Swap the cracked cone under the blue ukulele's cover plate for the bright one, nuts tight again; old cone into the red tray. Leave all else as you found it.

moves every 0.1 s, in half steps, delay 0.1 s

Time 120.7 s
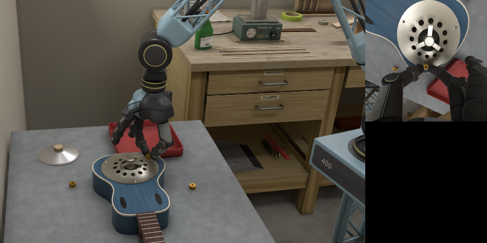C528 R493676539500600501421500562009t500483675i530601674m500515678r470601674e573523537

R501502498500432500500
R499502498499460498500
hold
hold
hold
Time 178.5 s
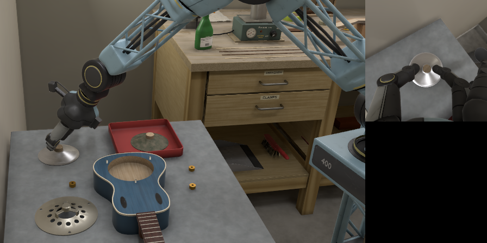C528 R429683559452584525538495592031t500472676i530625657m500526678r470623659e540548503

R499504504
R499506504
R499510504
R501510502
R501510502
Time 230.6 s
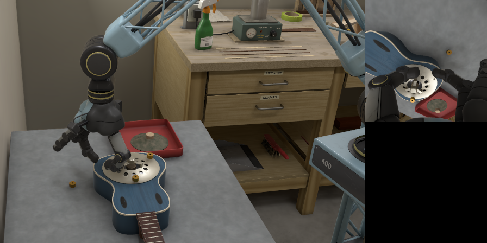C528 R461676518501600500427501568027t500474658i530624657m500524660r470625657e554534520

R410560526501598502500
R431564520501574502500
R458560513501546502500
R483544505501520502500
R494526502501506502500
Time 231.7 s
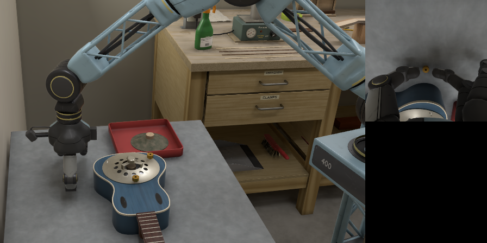C528 R444692524501600500485500599027t500474658i530624657m500524660r470625657e535553513

hold
R500504500
R502506499
R502510499
R500510500
R500512500
R500512500
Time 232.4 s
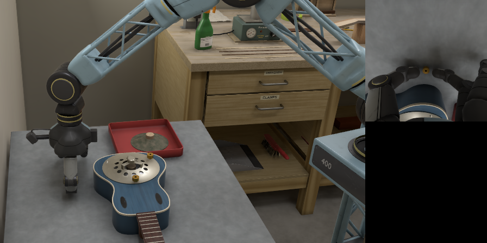C528 R444694524501600500484500599027t500474658i530624657m500524660r470625657e535554513

R500512500
R500510500
R500506500
R500500500
hold
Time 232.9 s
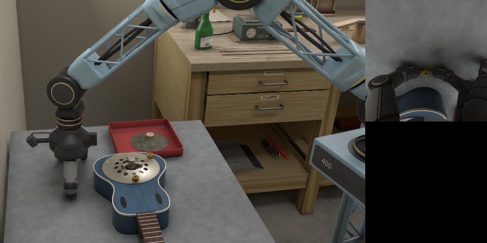C528 R444696524500600500484500599026t500474658i530624657m500524660r470625657e534555513

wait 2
Rm500501501
hold
R502500501t500503500m500498501
Rt500505500m500495500
R503500503
R501502502t500504500m500495500
R500502500t500503500m500495500
Rt500503500
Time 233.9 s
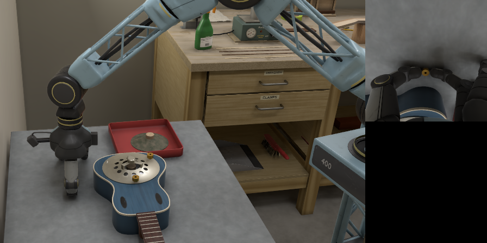C528 R444696524500600500484500599017t500478658i530624657m500519660r470625657e534555514

R500504500t500504500m500500501
Rt500500499i500499501m500498499r500498501
Ri500493506m500497498r500493506
Rt500501499m500496499r500493506
Ri500492506m500496499r500494505
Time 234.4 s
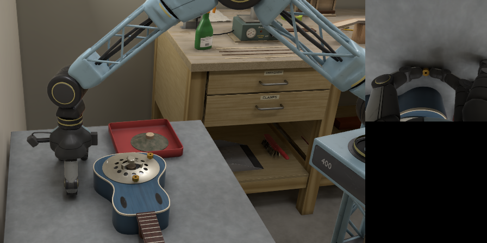C528 R444696524500600500484500599013t500480658i530623659m500517659r470622659e534555514

R501500498i500492506r500492506
R501496498
R501490498498500501500i500492506r500492506
R502478499i500492506r500493505
R511460503i500493505r500493505
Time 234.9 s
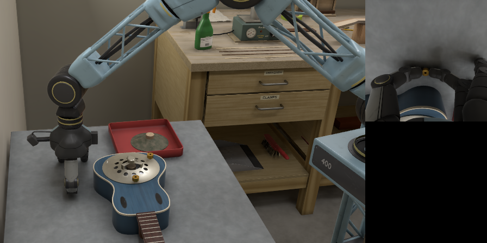C528 R444695524500600501484499599013t500479658i530615665m500516660r470615664e535554513

R530436511
R548422518
R560422524
R564436525
R564454525
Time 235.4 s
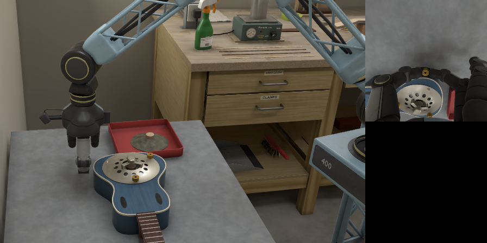C528 R453680527499600500485500599013t500479658i530608669m500516660r470608669e546542514

R557478522
R537508515
R519524508
R504524501
R502514499
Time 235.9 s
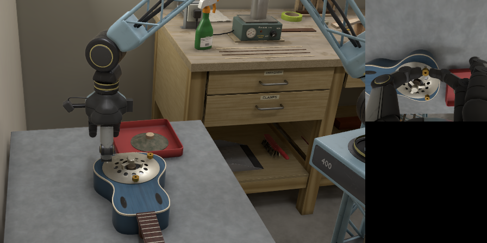C528 R465676531500600500485500599013t500479658i530608669m500516660r470608669e554534516

R500506500
hold
hold
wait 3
R502502501
R502504501
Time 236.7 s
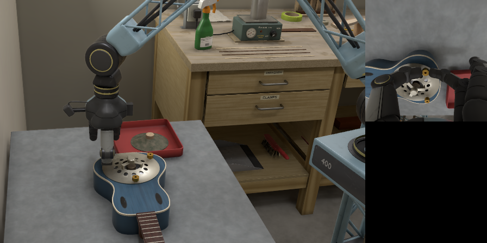C528 R465678532500600500485500599013t500479658i530608669m500516660r470608669e553535516

R502506501
R502506501
hold
R500504500
R500504500
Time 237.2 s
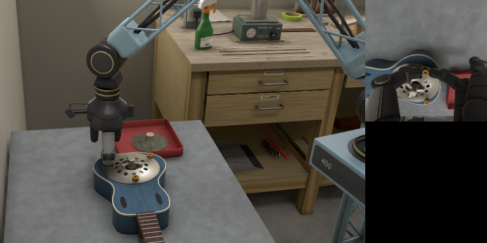C528 R466680532500600500485500599013t500479658i530608669m500516660r470608669e552535516

R500504500
R500502500
R500504500
R500504500
R500504500
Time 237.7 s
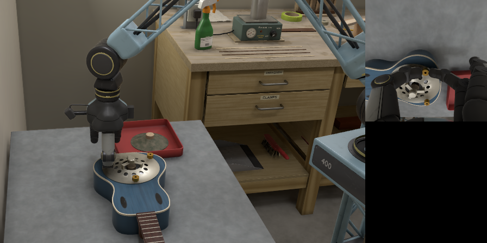C528 R465681532500600500485500599013t500479658i530608669m500515660r470608669e552536516

R500498500
hold
hold
hold
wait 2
R500500500500518500500
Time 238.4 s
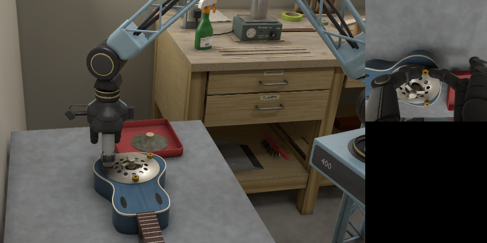C528 R465681532500600500485500599012t500479658i530608669m500515660r470608669e552536516

R500500500500540500500
R502500499500556500500
R502500499500562500500
R502500501500560500500
R502500499499554498500
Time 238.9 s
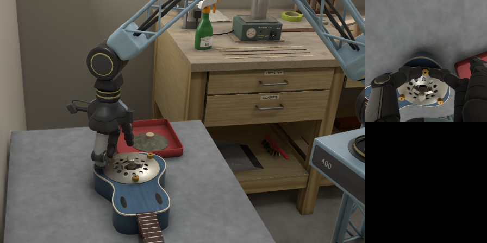C528 R466681532500600500525500597012t500479658i530608669m500515660r470608669e552536512

R502500499499532498500
R500500500500512500500
hold
hold
Rt500502499m500498499
Rt500501500m500499500
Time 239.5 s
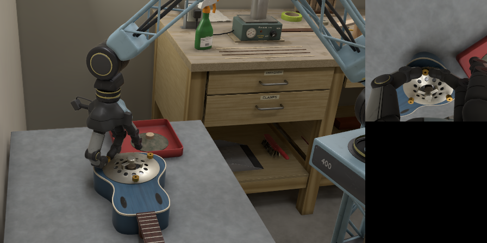C528 R466681532500600500544500590012t500479658i530608669m500515660r470608669e551537508

Rt500499500m500501500
hold
Rt500499500m500501500
Rt500498500m500501500
Rt500496500m500503500
Rt500493500i500505496m500507500r500505496
Rt500496500i500511492r500511492
Ri500513491m500505500r500513491
Ri500510492r500510493
Rt500501500i500506495r500506495
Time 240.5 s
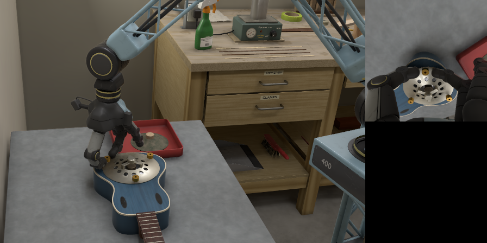C528 R466681532500600500544500590026t500473658i530618663m500523660r470618663e551537508

hold
Ri500502498r500502498
Ri500501499r500504496
R500496500i500501499
R500492500
R500486500
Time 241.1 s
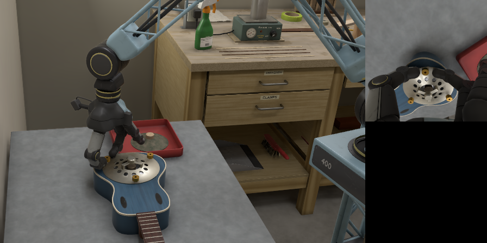C528 R466681532500600500544500590027t500474658i530624657m500524660r470622660e551537508

R500480500t500498500m500502500
R500468500t500496500m500503500
R500462500t500498500m500501500
R500466500t500497500m500503500
R500478500m500502500
